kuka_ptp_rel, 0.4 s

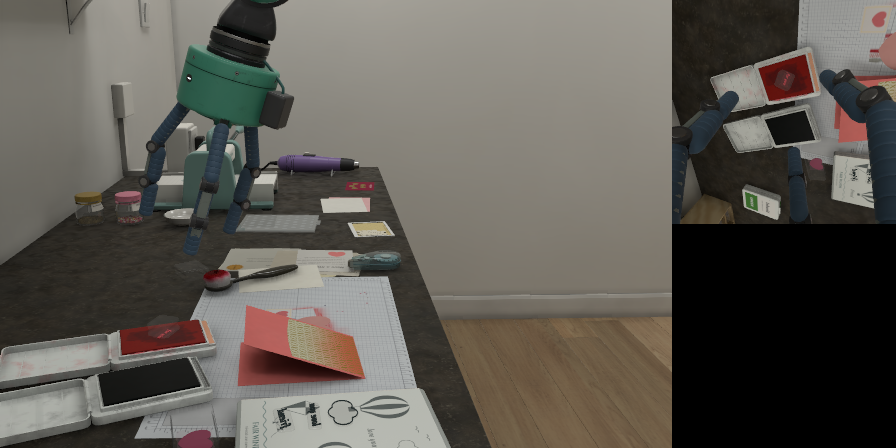R joints -4 48 13 69 -7 32 -124, 1007 52 155, 32 -4 -95, -70 -68 -20, 100. Torso joints 155. Camera 850 802 367, -1 -96 -27, -100 2 -1

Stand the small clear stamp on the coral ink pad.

END
